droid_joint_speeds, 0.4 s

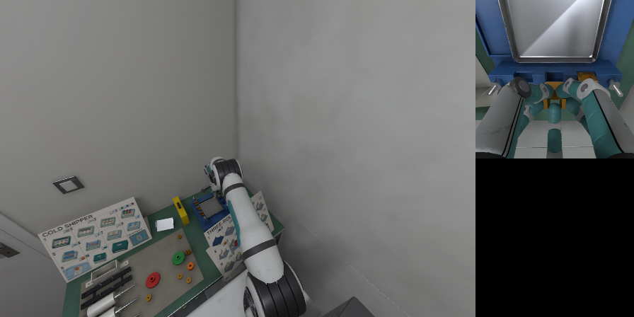R joints 11 68 64 -13 48 51, 716 -175 150, -1 -17 -99, 59 -80 13, 18, tips 0 -16 145, 16 -5 145, 12 17 147, -8 11 144, -20 -6 147. Torso joints 872. Base. Camera 17 138 1033, 67 -44 -60, -55 -83 0

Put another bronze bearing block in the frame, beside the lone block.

[-0.01, 0.09, -0.05, -0.03, -0.02, 0.00, 0.98, 0.000, 0.000, 0.000, 0.000, 0.000, 0.000, 0.000, 0.000, 0.000, 0.000, 0.000, 0.000, 0.000, 0.000, 0.000, 0.000, 0.000, 0.000, 0.000]
